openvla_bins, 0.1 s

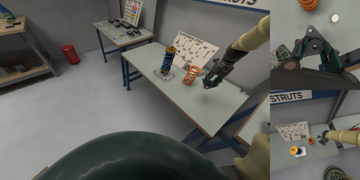R 530 -58 679, 1 64 77, 97 17 -15, 49. Base. Camera 660, 0 -64 -77

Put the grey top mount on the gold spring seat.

120 112 123 128 122 121 87 128 128 128
